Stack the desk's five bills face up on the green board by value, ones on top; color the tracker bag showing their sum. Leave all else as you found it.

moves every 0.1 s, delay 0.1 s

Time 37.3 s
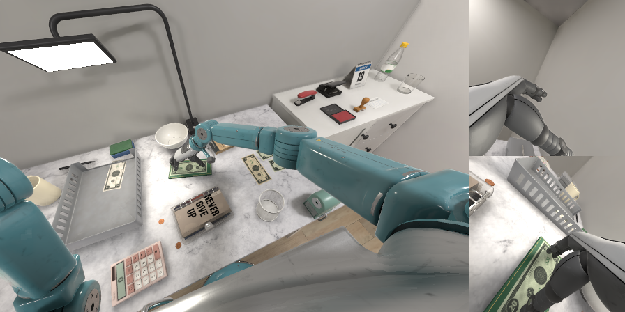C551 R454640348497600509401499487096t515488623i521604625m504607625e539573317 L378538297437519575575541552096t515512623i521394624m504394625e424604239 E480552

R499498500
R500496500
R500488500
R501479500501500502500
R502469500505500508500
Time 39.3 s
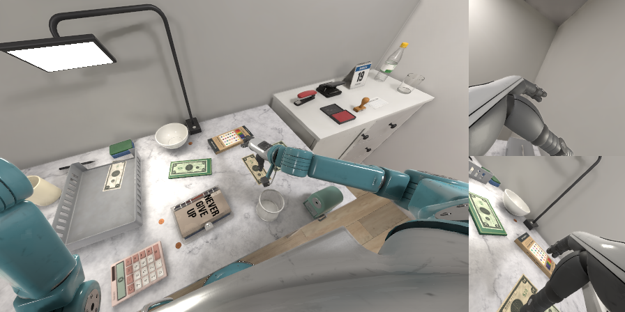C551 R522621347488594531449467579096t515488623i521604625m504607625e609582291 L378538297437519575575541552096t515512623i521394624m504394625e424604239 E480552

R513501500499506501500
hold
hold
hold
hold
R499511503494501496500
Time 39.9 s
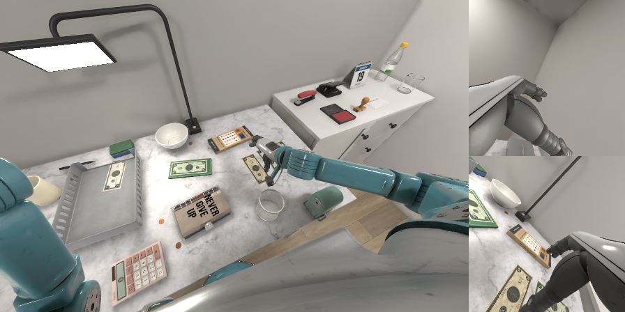C551 R527621347489594531456467583096t515488623i521604625m504607625e613580288 L378538297437519575575541552096t515512623i521394624m504394625e424604239 E480552

R498522505489502492500
R496531507485502490500
R496535507484502490500
R497531505488501492500
R498525503493500495500
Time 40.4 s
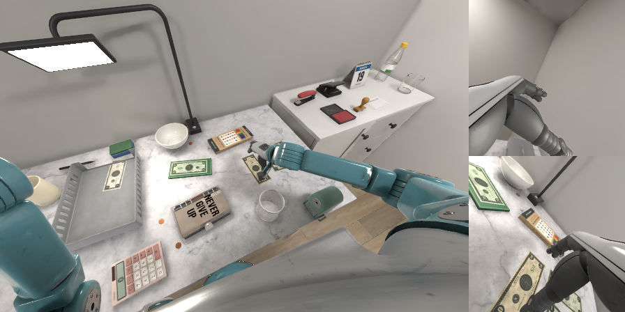C551 R526633349502599512455490589096t515488623i521604625m504607625e604585294 L378538297437519575575541552096t515512623i521394624m504394625e424604239 E480552

R500520501e493504502
R500517500499501499500t500507502i500498501m500497500e496503500
R500511500t500513502i500492501m500491500
R500506501500500500500t500515501i500489500m500488500
Rt500513500i500489500m500488500
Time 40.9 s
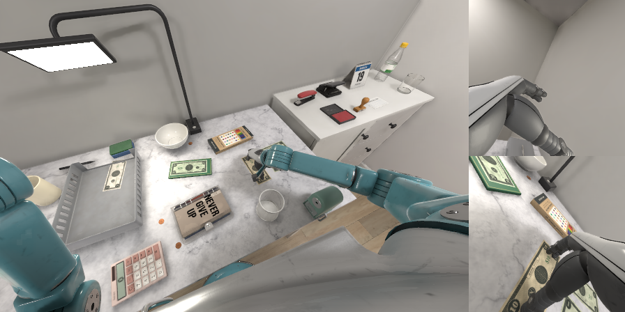C551 R525643350507600505456498590095t515492624i521601626m504603625e599587295 L378538297437519575575541552096t515512623i521394624m504394625e424604239 E480552

R501502500t501511500i500489500m500488500
Rt501514500i500488500m500488500
Rt501515500i500488500m500488500
R501501499i501488500m500490500
R501500500t501505500i501499500m500500499
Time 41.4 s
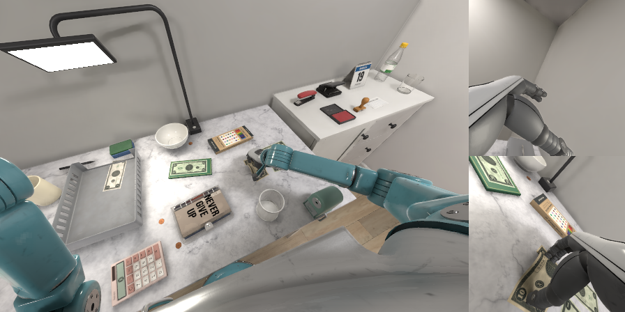C551 R525643350507600505456499590062t514507624i521584625m504584625e599587296 L378538297437519575575541552096t515512623i521394624m504394625e424604239 E480552

R500500500t501503500i501500500m500500499
R500499500t500503500i499500500m500499500
R500498500i500499500m500498500
R500497500
R500497500t500502500i500498500m500499500
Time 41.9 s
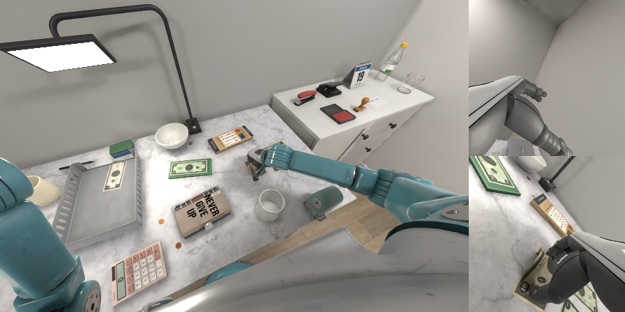C551 R526643350507600505456499590050t515515624i521581625m504579625e600587295 L378538297437519575575541552096t515512623i521394624m504394625e424604239 E480552

R500497500
R500497500m500499500
R500498500t500502500i500499500m500499500
R500498500i500499500m500499500
Rm500498500
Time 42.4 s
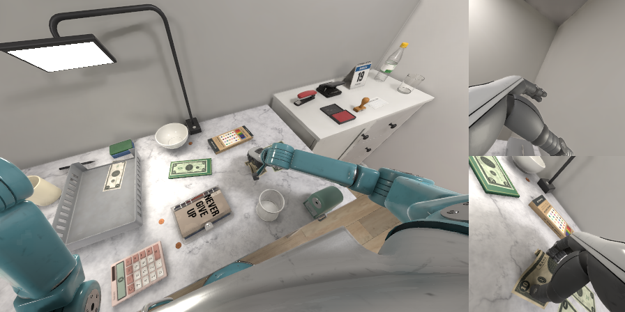C551 R526641350507600505456498590047t515517624i521579625m504578625e600587296 L378538297437519575575541552096t515512623i521394624m504394625e424604239 E480552

R500499500i500498500
R500499500t500501500
Rt500502500m500499500
R500497500i500499500
R500488500501500500500t500501500m500499500
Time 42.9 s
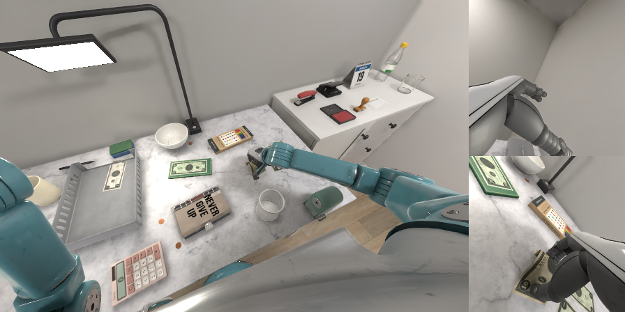C551 R525641350507600505456498590043t515518624i521577625m504576625e600586296 L378538297437519575575541552096t515512623i521394624m504394625e424604239 E480552

R501478500503500502500
R502469499510500507500
R502463497516499511500
R501467497516499512500
R501476498513499509500
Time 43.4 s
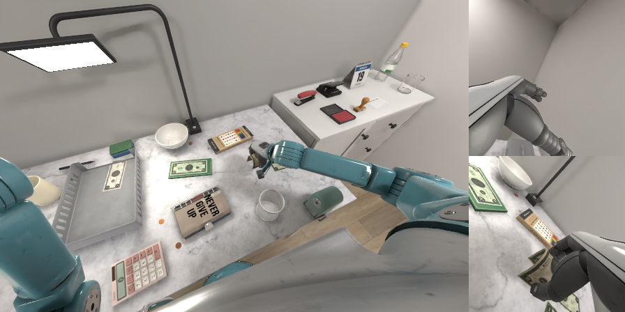C551 R526628350498598519456483588042t515519624i521576625m504575625e606583293 L378538297437519575575541552096t515512623i521394624m504394625e424604239 E480552

R500488499508499505500
hold
R500500500
hold
R499500500
R491500500501496500500
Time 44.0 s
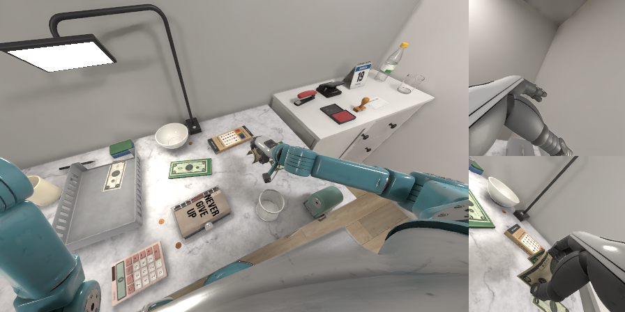C551 R526621350489595531457468584042t515519624i521576625m504575625e611581289 L378538297437519575575541552096t515512623i521394624m504394625e424604239 E480552

R481501499501491499500
R468501499502484497500
R457500500503479496500e479504521
R450500500504475496500e474502526
R446501499504474496500e471500528
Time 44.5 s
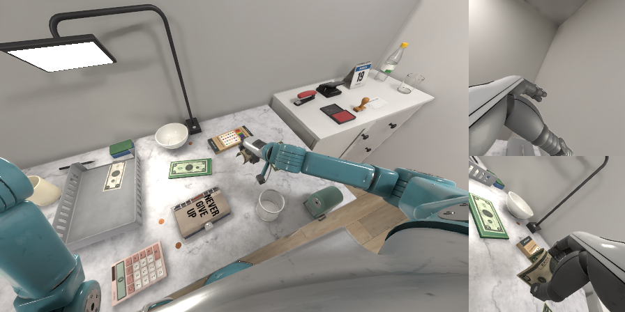C551 R513621349486594531439467572042t515519624i521576625m504575625e604583295 L378538297437519575575541552096t515512623i521394624m504394625e424604239 E480552

R445501499504473496500
R445500499504473496500
R446500499504473496500
R445500499504473496500
R445500499504472496500
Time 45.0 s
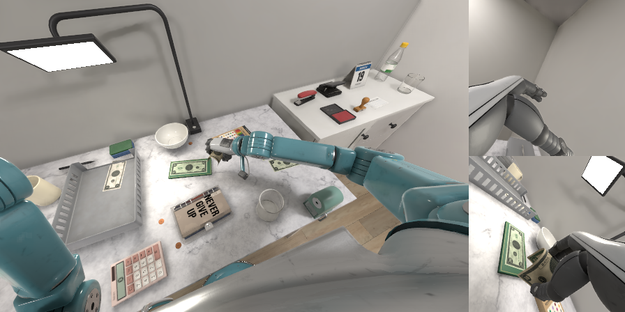C551 R484622348479593530410469532042t515519624i521576625m504575625e586581310 L378538297437519575575541552096t515512623i521394624m504394625e424604239 E480552

R446502500503473495500
R452508501499477492500
R460514502495481488500
R475521502491489485500
R489525501489496484500
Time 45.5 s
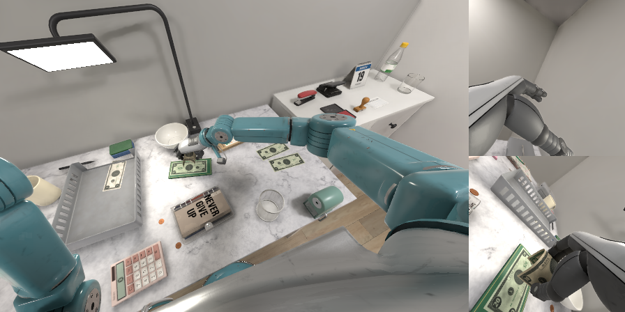C551 R457625348480596521402482490042t515519624i521576625m504575625e557567323 L378538297437519575575541552096t515512623i521394624m504394625e424604239 E480552

R498525500492499488500
R500520500496500493500t500499500
R500514500t500492501i500507501m500507501
R500508500t500479501i500518501m500521502
R500505500t500473500i500527499m500528501
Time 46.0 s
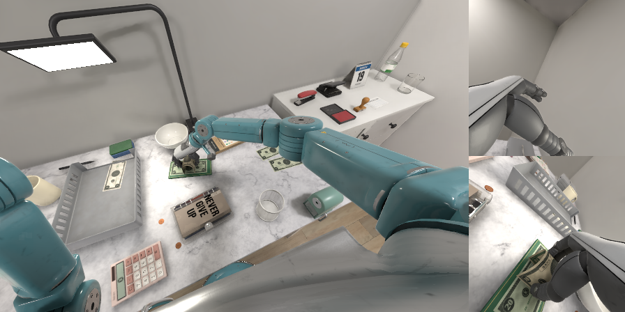C551 R455636348498600509401499487045t515517624i521578626m504577625e541569320 L378538297437519575575541552096t515512623i521394624m504394625e424604239 E480552

R500504500t500477498m500523499
R500503500i500511497m500512498
R500503500
R500503500
R500503500
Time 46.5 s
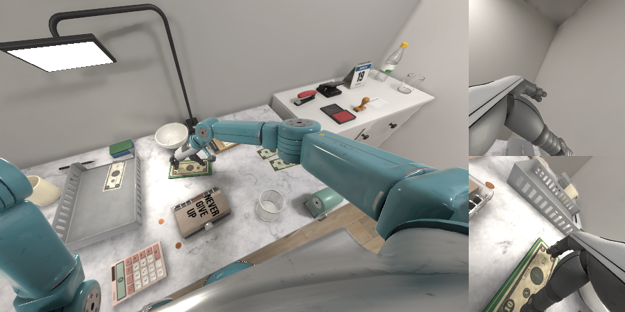C551 R455639348498600509401499487096t515488623i521602625m504606625e541570319 L378538297437519575575541552096t515512623i521394624m504394625e424604239 E480552

R500503500
R500503500
R500502500
R500501500
R500501500
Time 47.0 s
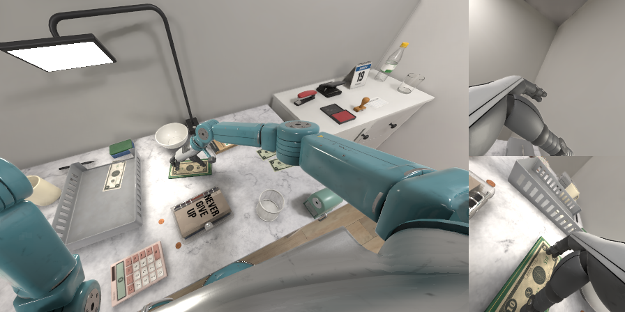C551 R455640348497600509401499487096t515488623i521601626m504606625e540571319 L378538297437519575575541552096t515512623i521394624m504394625e424604239 E480552

hold
hold
hold
R500498500
R500495501
R500488501
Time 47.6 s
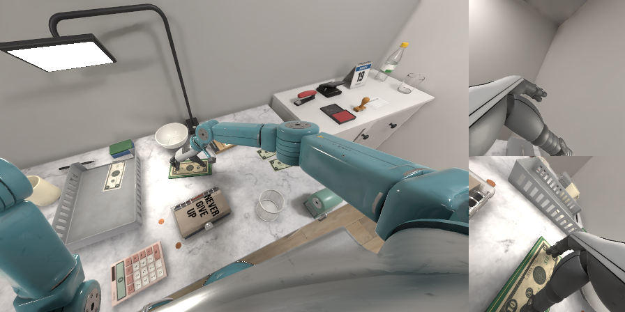C551 R455640348497600509401499487096t515488623i521601626m504606625e540571319 L378538297437519575575541552096t515512623i521394624m504394625e424604239 E480552

R500480500500500502500
R501471499505500508500e526488511
R506465499510500514500e541488512
R519467499511498515500e552491509
R533473500510497512500
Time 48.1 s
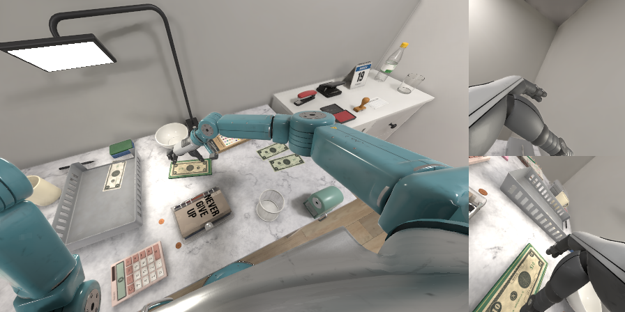C551 R456628348487598516401489487096t515488623i521601626m504606625e551566323 L378538297437519575575541552096t515512623i521394624m504394625e424604239 E480552

R545486501507497505500
R552495502503498499500
R555500503501498496500
R556501504501497494500e542488493
R556501504501497494500e540487491
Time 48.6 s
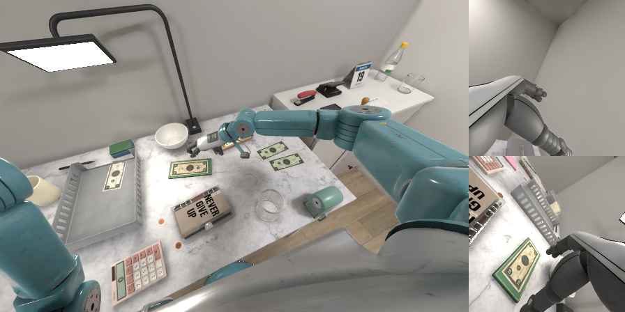C551 R479620350478594526403483481096t515488623i521601626m504606625e578563323 L378538297437519575575541552096t515512623i521394624m504394625e424604239 E480552

R555500504501498495500e539488488
R555501503501498495500e537489485
R555501503501497494500
R555501504501497494500
R555501504501498494500
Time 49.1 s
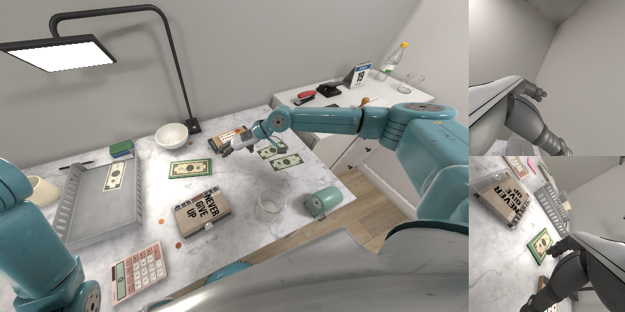C551 R508621352486595528403493476096t515488623i521601626m504606625e599556316 L378538297437519575575541552096t515512623i521394624m504394625e424604239 E480552

R556501504502498494500
R556500504502498495500
R555500504501498495500
R554501504501498494500
R552501503501498494500
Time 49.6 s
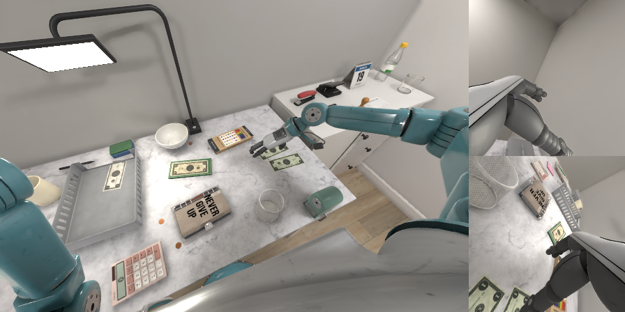C551 R541621355495595531404504472096t515488623i521601626m504606625e616550303 L378538297437519575575541552096t515512623i521394624m504394625e424604239 E480552

R547500503501498495500
R536500503501498497500
R524501502501499498500
R512500501
R504500500500500499500
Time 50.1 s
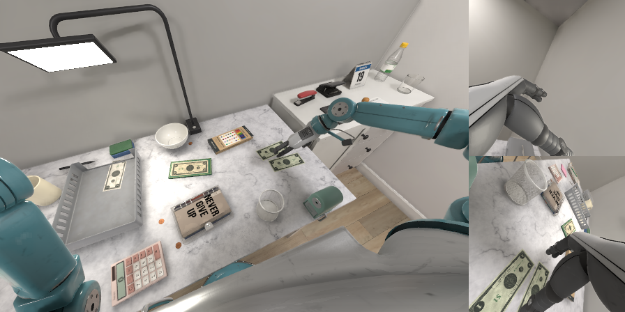C551 R560621356500594533406510469096t515488623i521601626m504606625e621548298 L378538297437519575575541552096t515512623i521394624m504394625e424604239 E480552

R500500500
hold
hold
L500498500501500501500
L499494501502499504500
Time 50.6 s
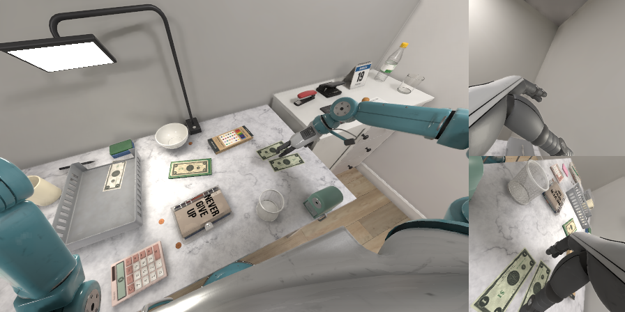C551 R561621356500594533406511469096t515488623i521601626m504606625e622547297 L378538297437519575575541552096t515512623i521394624m504394625e424604239 E480552

L498488502504498508500
L498481503507498512500
L500475505509499516500
L504471508509500521500e490498496
L510469512509502525500e489498495
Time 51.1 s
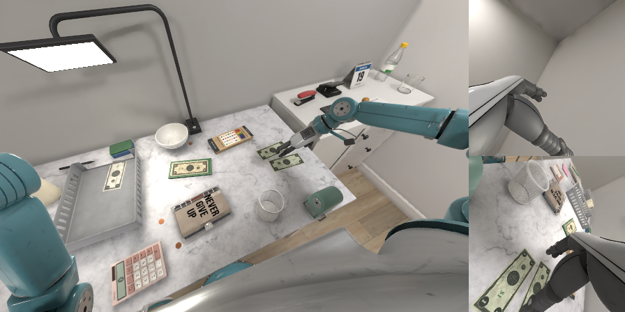C551 R561621356500594533406511469096t515488623i521601626m504606625e622547297 L377530298434501575566548558096t515512623i521394624m504394625e420603237 E480552

L518469517508506529500e486496493
L527472524505510532500e483495491
L534481532500514534500e481494490
L540495541494518534500e480492490
L543513549487521533500e479491489
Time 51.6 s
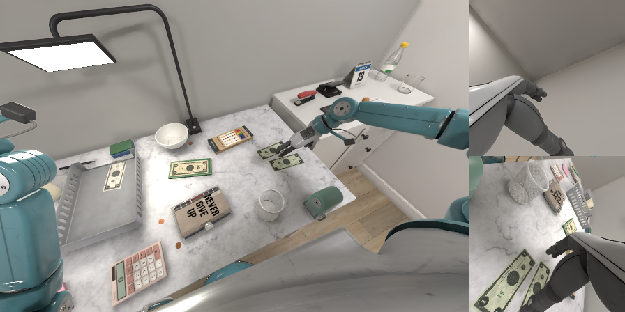C551 R561621356500594533406511469096t515488623i521601626m504606625e622547297 L391513312460460583539574554096t515512623i521394624m504394625e411600233 E480552

L541533553479523531500e479490488
L534554555471522527500e479490488
L522572552463519522500e479489489
L510584546459514517500e482489491
L500588537458509513500e486490495
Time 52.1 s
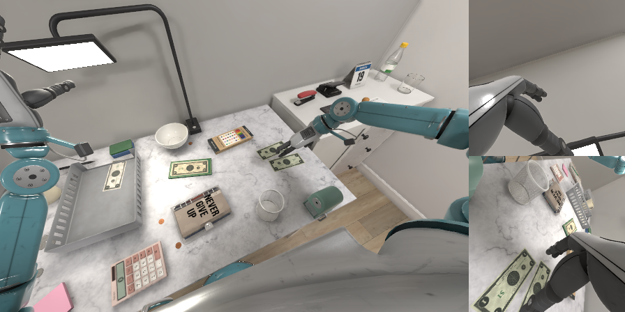C551 R561621356500594533406511469096t515488623i521601626m504606625e622547297 L410535338505492600510599507096t515512623i521394624m504394625e403596229 E480552

L489589527458503510500e489491499
L478587516459497508500e492492500
L468581506462492506500e493493500
L462573497465489504500e493494501
L459564490468486503500e494494501
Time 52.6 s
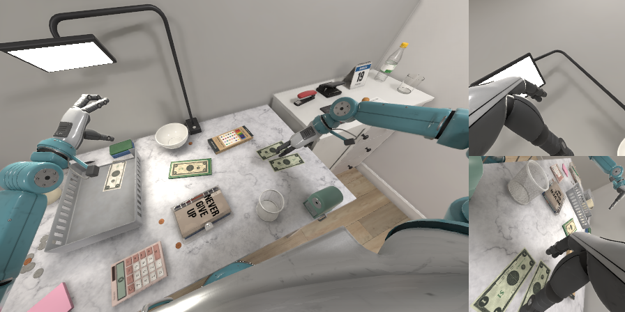C551 R561621356500594533406511469096t515488623i521601626m504606625e622547297 L402584349504562578496578438096t515512623i521394624m504394625e397591228 E480552

L459552485473485503500e495495501
L463540483478485503500e496495500
L469531483483487503500e496496500
L476522486487489502500e497497501
L484514490492493501500
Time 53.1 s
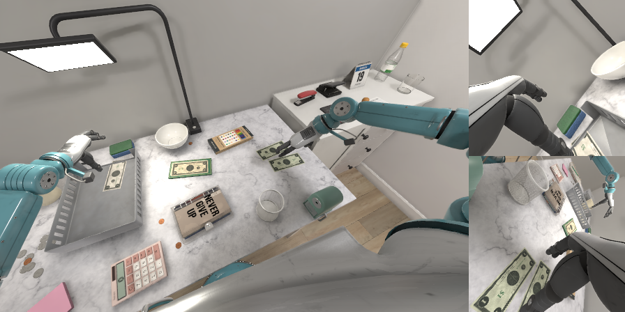C551 R561621356500594533406511469096t515488623i521601626m504606625e622547297 L381611341485590541513543411096t515512623i521394624m504394625e394589228 E480552

L492506495496496501500
hold
hold
hold
hold
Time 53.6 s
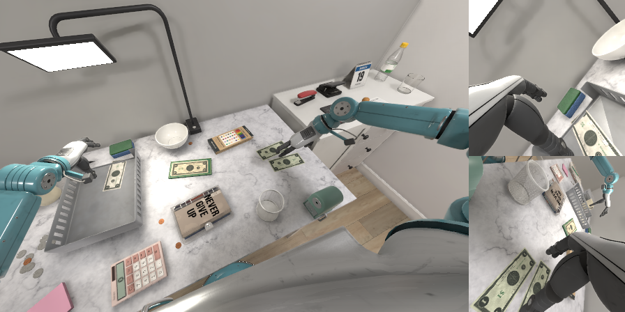C551 R561621356500594533406511469096t515488623i521601626m504606625e622547297 L377615337481593533519536409096t515512623i521394624m504394625e394588228 E480552

L500509502495500498500t500498501i500502501m500502500
L500519504490500497500t500496501i500505501m500505500
L499529507485499495500t500496501m500505500
L500535508482499494500t500495501i500502501m500501500
L500537507483499495500t500499500m500501500
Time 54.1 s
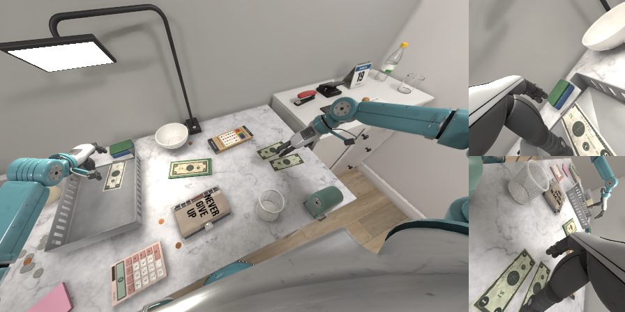C551 R561621356500594533406511469096t515488623i521601626m504606625e622547297 L377627339488598513522516404094t515507624i521399625m504398625e396586238 E480552

L500537505487499496500
L500531503492499498500
L500523502i500499499
L500512501499500500500
L500504500i500500499
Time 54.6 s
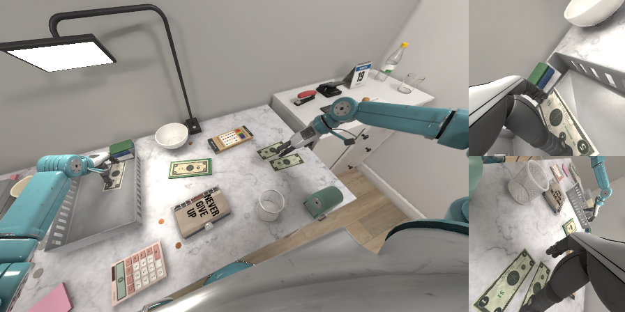C551 R561621356500594533406511469096t515488623i521601626m504606625e622547297 L377641340491600500523502403094t516507624i521399625m504399625e400585246 E480552

Li500501500
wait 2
L500502500
L500504500
L500506500
L500506500
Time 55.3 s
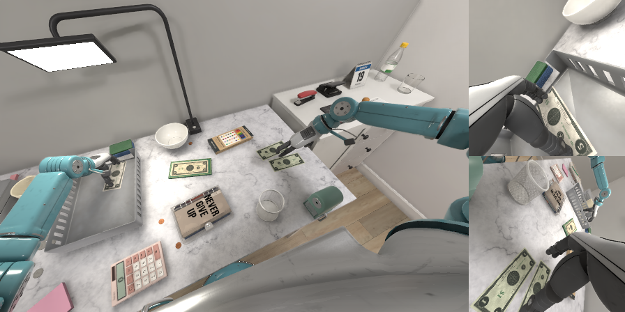C551 R561621356500594533406511469096t515488623i521601626m504606625e622547297 L377642340492600499523501403093t516507624i521400625m504399625e401585247 E480552

L500505500
L500500500
hold
Lt500499501
hold
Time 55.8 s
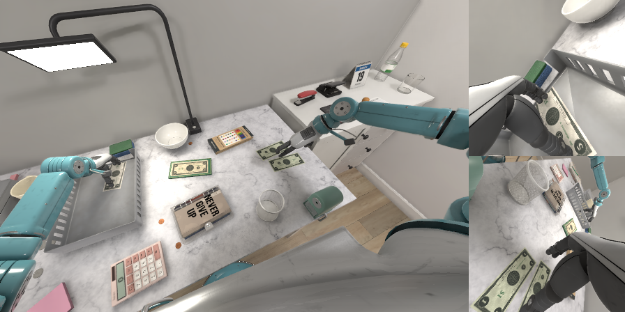C551 R561621356500594533406511469096t515488623i521601626m504606625e622547297 L377643340492600499523501403094t515508624i521400625m504399625e401585247 E480552

hold
hold
L500501500t500497500i500504500m500503500
L499502500t500492500i500510500m500509500
L499502502t500489500i500512500m500512500
